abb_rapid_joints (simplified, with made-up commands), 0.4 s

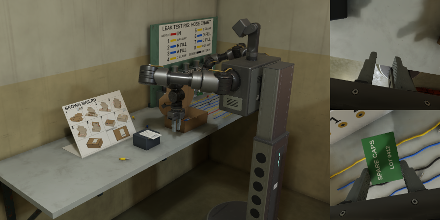R joints 96 36 -119 73 -54 -4 -39, 686 -388 891, 35 -8 -93, -21 -98 1, 54. L joints 98 40 -117 136 -70 -11 3, 364 264 881, 0 0 -100, 0 -100 0, 30. Torso joints 736. Base. Camera -905 1781 1721, 63 -70 -34, -74 -67 1
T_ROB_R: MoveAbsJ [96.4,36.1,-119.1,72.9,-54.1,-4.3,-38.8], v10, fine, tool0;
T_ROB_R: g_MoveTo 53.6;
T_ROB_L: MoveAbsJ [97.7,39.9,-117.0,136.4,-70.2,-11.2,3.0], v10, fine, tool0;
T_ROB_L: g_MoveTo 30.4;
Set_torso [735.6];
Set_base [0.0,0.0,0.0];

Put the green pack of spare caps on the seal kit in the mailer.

T_ROB_R: MoveAbsJ [102.7,42.0,-118.1,98.9,-60.9,-12.7,-24.7], v300, fine, tool0;
T_ROB_R: g_MoveTo 44.1;
T_ROB_L: MoveAbsJ [97.7,40.0,-117.0,136.3,-70.2,-11.2,2.9], v10, fine, tool0;
